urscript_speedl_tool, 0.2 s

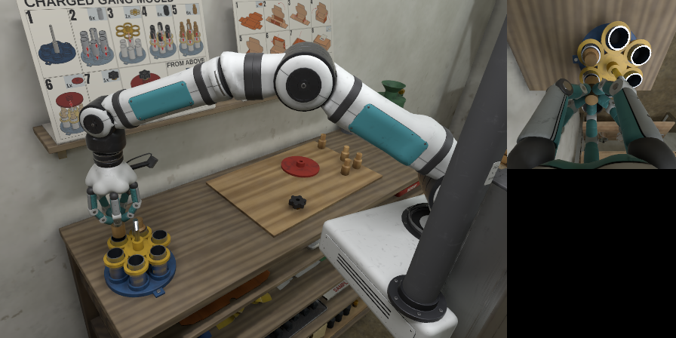R -281 574 699, -1 100 -1, -25 -1 -97, 16, tips 0 -16 146, 15 -5 145, 10 13 146, -9 13 146, -15 -5 146. Base. Camera 723, 4 52 86, 100 -7 0

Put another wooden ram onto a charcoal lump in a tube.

speedl(in_tool([-0.002, 0.004, 0.039, -0.03, -0.02, 0.00]), a=5)
rq_move(253)
set_thumb([0.000, 0.000, 0.000])
set_index([0.000, 0.000, 0.000])
set_middle([0.000, 0.000, 0.000])
set_ring([0.000, 0.000, 0.000])
set_little([0.000, 0.000, 0.000])
set_base([0.000, 0.000, 0.00])
